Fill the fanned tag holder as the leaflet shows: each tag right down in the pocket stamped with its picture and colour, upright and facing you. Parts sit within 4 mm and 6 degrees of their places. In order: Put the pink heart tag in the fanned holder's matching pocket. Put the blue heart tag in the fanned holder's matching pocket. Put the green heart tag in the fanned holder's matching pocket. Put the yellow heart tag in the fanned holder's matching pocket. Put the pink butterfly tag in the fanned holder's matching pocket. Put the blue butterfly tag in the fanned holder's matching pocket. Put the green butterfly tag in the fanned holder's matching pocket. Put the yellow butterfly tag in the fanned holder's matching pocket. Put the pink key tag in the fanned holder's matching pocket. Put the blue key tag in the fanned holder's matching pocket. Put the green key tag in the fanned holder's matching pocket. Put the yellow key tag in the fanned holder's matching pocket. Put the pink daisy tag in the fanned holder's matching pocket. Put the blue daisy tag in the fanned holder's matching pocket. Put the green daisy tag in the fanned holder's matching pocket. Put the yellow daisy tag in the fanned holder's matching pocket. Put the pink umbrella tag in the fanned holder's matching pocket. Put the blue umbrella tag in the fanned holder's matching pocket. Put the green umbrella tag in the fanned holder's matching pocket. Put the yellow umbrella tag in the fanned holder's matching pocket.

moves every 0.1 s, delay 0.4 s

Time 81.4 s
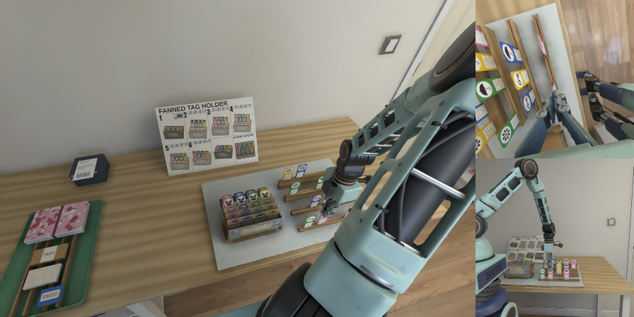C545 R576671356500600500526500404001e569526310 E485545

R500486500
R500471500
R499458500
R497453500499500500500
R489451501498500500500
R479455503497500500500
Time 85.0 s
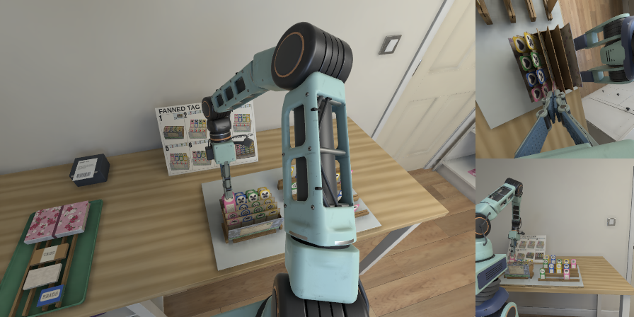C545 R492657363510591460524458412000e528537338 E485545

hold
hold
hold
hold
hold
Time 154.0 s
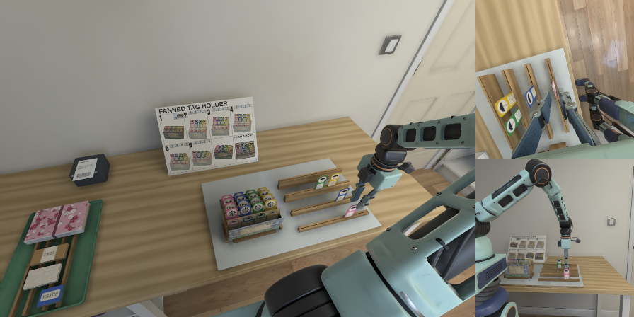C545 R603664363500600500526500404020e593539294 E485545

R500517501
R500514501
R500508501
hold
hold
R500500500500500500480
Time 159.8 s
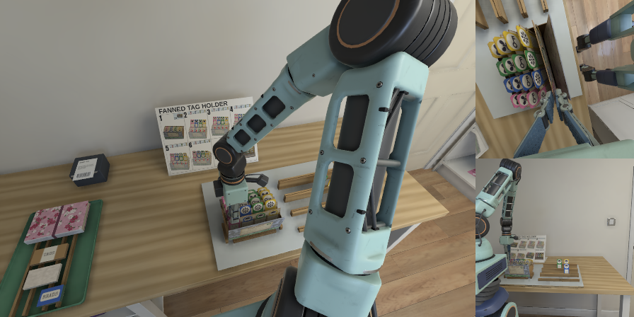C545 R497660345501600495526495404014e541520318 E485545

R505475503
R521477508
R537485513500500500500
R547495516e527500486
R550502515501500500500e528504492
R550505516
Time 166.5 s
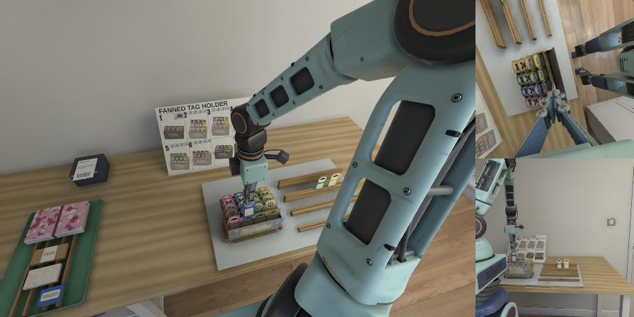C545 R508642347501600495526495404000e546511299 E485545

hold
R501500501
hold
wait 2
R499506503
R498512505
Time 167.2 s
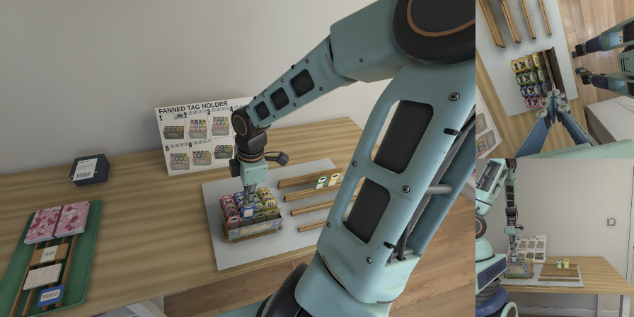C545 R508642347500600495526495404000e547511300 E485545

R498515504
R499515501
R500520499
R500526499
R500526499
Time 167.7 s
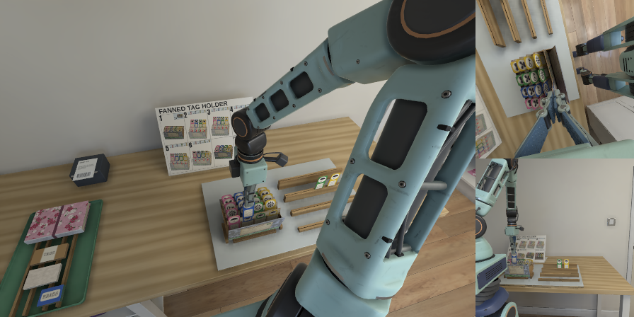C545 R508645349500600495526495404000e547513304 E485545

R500520499
R500512499
R500506500500500499514
hold
hold
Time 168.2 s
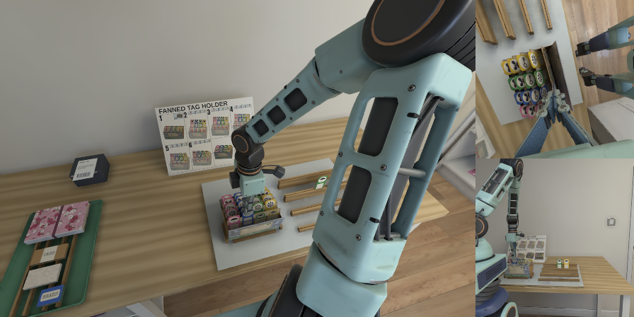C545 R508656348501600495526495404000e547518313 E485545

hold
hold
hold
hold
hold
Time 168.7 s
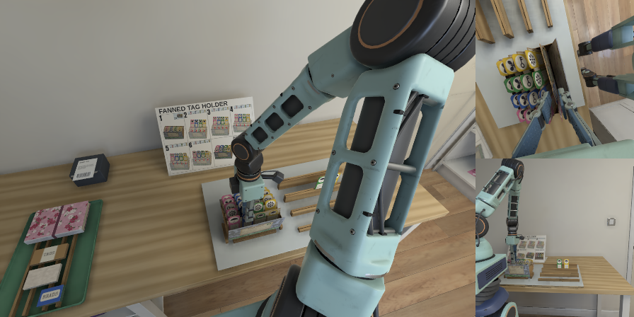C545 R508660348501600496526495404020e546519315 E485545

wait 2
R501487501
R504476503
R520482512e517496485
R536494521500500501500
R545501526500500501500
R547502526
R545502526501500500500
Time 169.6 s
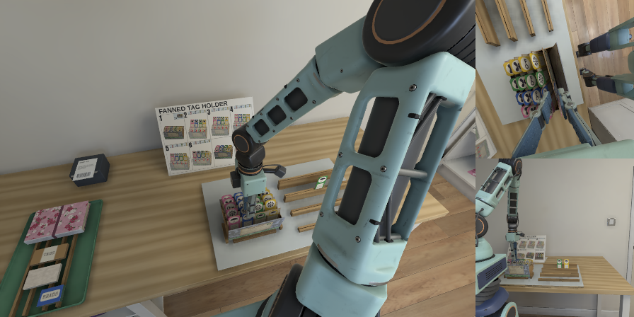C545 R509653349501600496526496404020e547517311 E485545

R545502526
R546503526
R545503526502500499500
R545502526e522515502
R545502526
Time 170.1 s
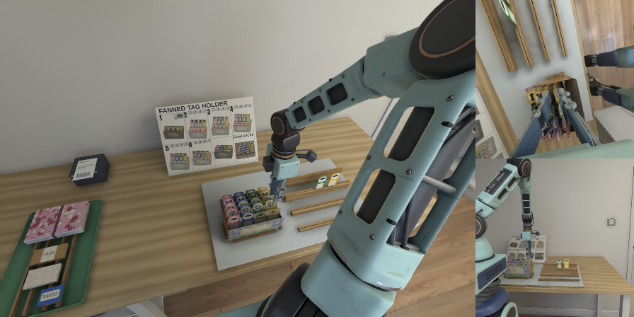C545 R533653363500600497526497404020e560521309 E485545

R545502526501500500500
R544502526
R545502527502500499500
R544503525
R534506519
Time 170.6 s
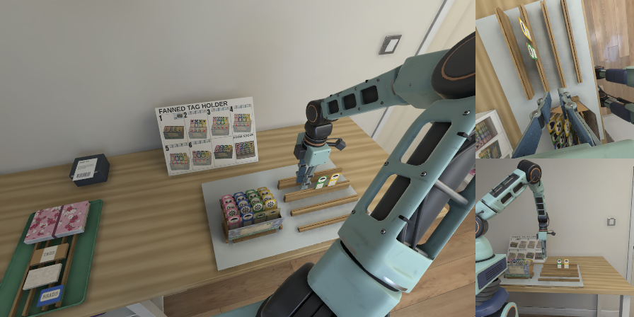C545 R560655379499600498526498404020e575532311 E485545

R521508512501500500500
R509506507
hold
hold
hold
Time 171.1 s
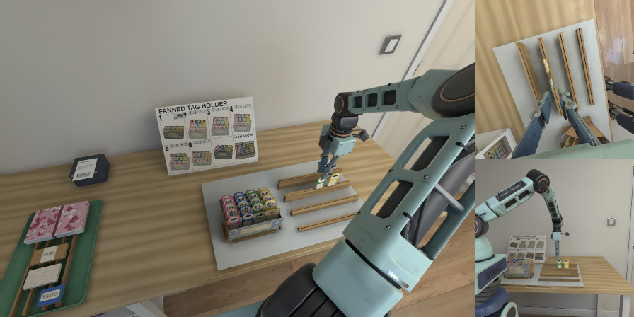C545 R580658390499600499526500404020e582542315 E485545

R500507500
R500514501
R500517501
R500514501e503508504
R500508500e503505502
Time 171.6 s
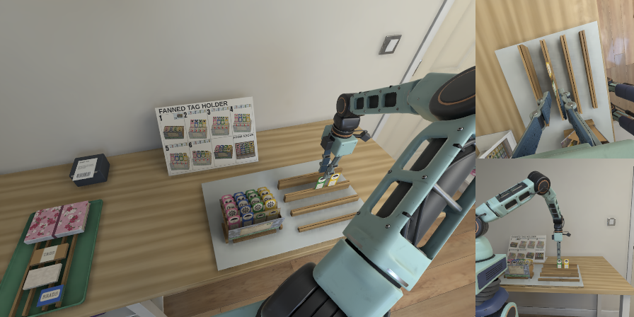C545 R581658391500600500526500404020e583542315 E485545

Re502502500
hold
R500500500500500500480
R500500500
hold
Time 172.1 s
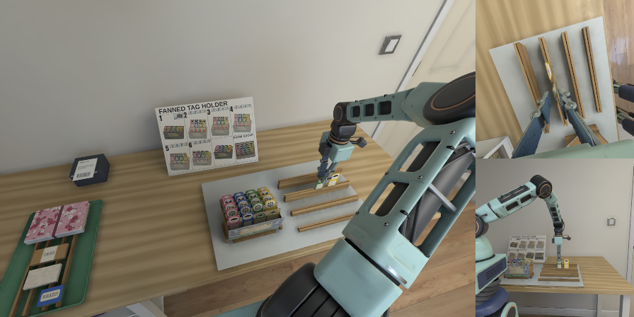C545 R581665391500600500526500404020e584547318 E485545

hold
hold
hold
hold
hold
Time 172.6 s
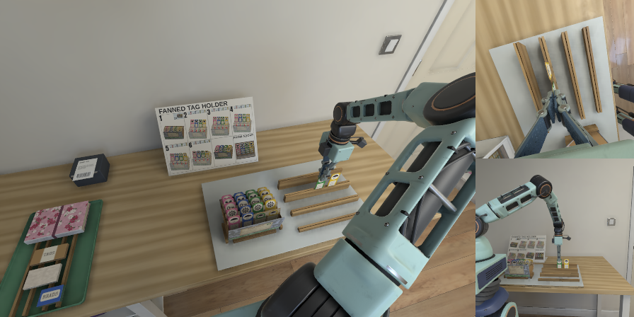C545 R581665391500600500526500404001e584547318 E485545

R500488500
R499474500
R497461498
R494455496
R485456490
R476461485499500500500
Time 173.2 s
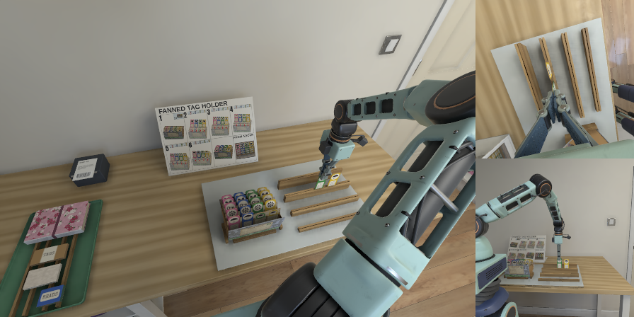C545 R581662391500600500526500404000e584545317 E485545

R467473479e484475483
R462483475498500500500e484478484
R459491473
R458496473
R456498473498500501500
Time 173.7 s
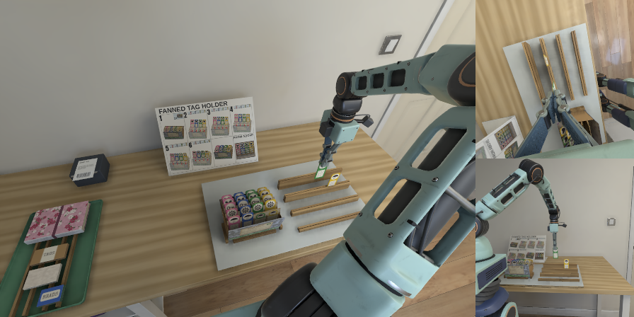C545 R573639386501600501526500404000e577531308 E485545

R457497473
R457497473
R458497473498500500500
R458497473e481488492
R458499474e482490492
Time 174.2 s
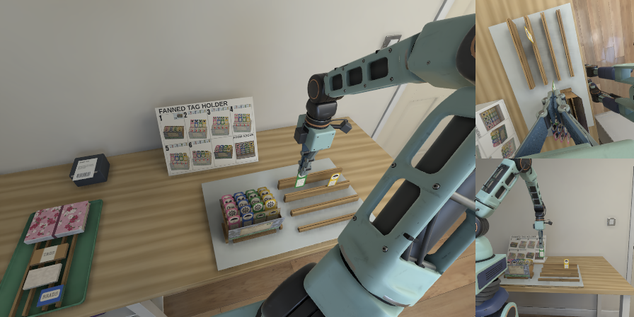C545 R550635371501600498526498404000e566519300 E485545

R460505474499500501500
R465511477498500501500
R477518485
R491521493
R498514498
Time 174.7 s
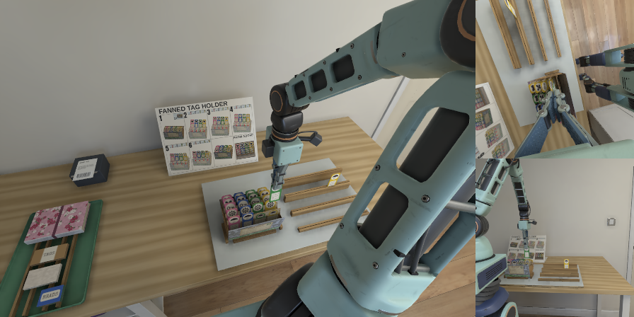C545 R527635356501600497526497404000e554511295 E485545

hold
hold
hold
R500505502500501500500
R499510504
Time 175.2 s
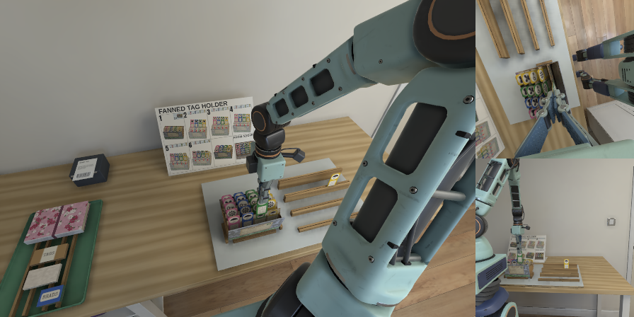C545 R519642351500600495526495404000e551512299 E485545

R498513503
R500515501
R500521499
R500526498
R500525498
